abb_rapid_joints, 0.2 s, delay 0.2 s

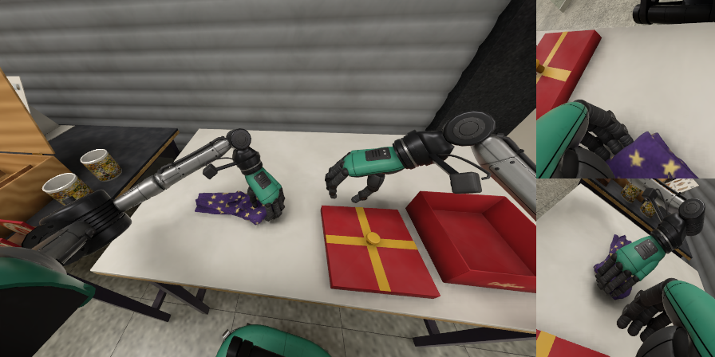R joints 55 42 -40 109 92 -80 -38, 449 -72 951, 1 13 -99, 3 99 13, 34, tips 15 22 124, 21 71 125, 4 71 125, -12 71 122, -28 73 109. L joints 55 42 -50 99 89 -92 -72, 436 136 839, 5 11 -99, 47 88 12, 40, tips 15 -19 124, 21 -74 125, 4 -75 125, -13 -75 122, -28 -77 109. Torso joints 229. Base. Head 15 37. Camera 145 22 1282, 68 21 -71, 26 -97 -4
T_ROB_R: MoveAbsJ [55.0,42.3,-39.6,108.9,92.3,-79.8,-37.8], vmax, fine, tool0;
T_ROB_R: g_MoveTo 34.0;
T_ROB_R: Set_thumb [15.2,22.3,124.3];
T_ROB_R: Set_index [21.0,71.1,125.2];
T_ROB_R: Set_middle [4.2,71.5,125.3];
T_ROB_R: Set_ring [-12.1,71.0,121.5];
T_ROB_R: Set_little [-27.8,73.5,109.3];
T_ROB_L: MoveAbsJ [54.6,42.1,-50.5,98.6,89.2,-92.3,-72.1], vmax, fine, tool0;
T_ROB_L: g_MoveTo 40.4;
T_ROB_L: Set_thumb [14.7,-19.2,124.2];
T_ROB_L: Set_index [21.1,-74.4,125.3];
T_ROB_L: Set_middle [4.1,-74.8,125.2];
T_ROB_L: Set_ring [-12.6,-75.3,121.7];
T_ROB_L: Set_little [-27.9,-77.2,109.5];
Set_torso [229.1];
Set_base [0.0,0.0,0.0];
Set_head [15.0,37.0];

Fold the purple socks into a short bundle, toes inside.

T_ROB_R: MoveAbsJ [55.0,42.2,-39.6,108.8,92.3,-79.8,-37.8], vmax, fine, tool0;
T_ROB_R: g_MoveTo 34.1;
T_ROB_R: Set_thumb [15.3,22.3,124.3];
T_ROB_R: Set_index [20.9,71.4,125.1];
T_ROB_R: Set_middle [4.5,71.8,125.0];
T_ROB_R: Set_little [-27.7,73.5,109.2];
T_ROB_L: MoveAbsJ [54.7,42.4,-50.2,97.4,89.6,-92.6,-73.3], vmax, fine, tool0;
T_ROB_L: g_MoveTo 27.1;
T_ROB_L: Set_thumb [14.7,-24.3,124.2];
T_ROB_L: Set_index [21.0,-66.1,125.3];
T_ROB_L: Set_middle [4.1,-66.6,125.2];
T_ROB_L: Set_ring [-12.6,-66.8,121.7];
T_ROB_L: Set_little [-27.9,-70.0,109.5];
